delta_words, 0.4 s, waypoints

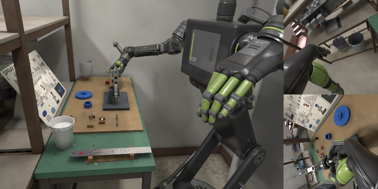R -133 361 1147, 12 1 -99, -70 71 -8, 2, tips 9 34 107, 27 58 108, 6 45 69, -10 42 62, -22 40 56. L 178 181 365, 0 100 0, 92 0 39, 96, tips 15 12 123, 21 -106 124, 4 -106 125, -13 -107 122, -28 -104 102. Base. Camera 534, 2 40 92, 100 -4 0

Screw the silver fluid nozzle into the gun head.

R near 1 close 2t509503497i493497497m500500499r500500500l501500499 L right 0 tipaway 0 B500500500
